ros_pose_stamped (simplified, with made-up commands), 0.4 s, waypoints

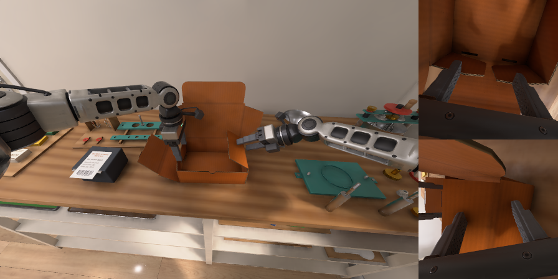R 520 -132 96, 28 77 -57, 32 -64 -70, 63. L 502 102 91, -1 -9 -100, -100 7 1, 72. Base. Head 0 42. Camera 122 0 480, 74 0 -67, 0 -100 0
right_pose: {position: {x: 0.5201, y: -0.1317, z: 0.0962}, orientation: {x: -0.882, y: -0.084, z: -0.199, w: 0.419}}
right_gripper: {position: 0.0633}
left_pose: {position: {x: 0.5025, y: 0.1020, z: 0.0909}, orientation: {x: 0.682, y: -0.730, z: 0.028, w: 0.035}}
left_gripper: {position: 0.0725}
base: {forward: 0.0000, left: 0.0000, turn_left: 0.000}
head: {pan: 0.001, tilt: 0.735}

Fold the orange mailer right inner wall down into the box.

right_pose: {position: {x: 0.5145, y: -0.1156, z: 0.0749}, orientation: {x: -0.947, y: -0.045, z: -0.209, w: 0.238}}
right_gripper: {position: 0.0596}
left_pose: {position: {x: 0.5018, y: 0.1026, z: 0.0800}, orientation: {x: 0.681, y: -0.731, z: 0.023, w: 0.041}}
left_gripper: {position: 0.0729}
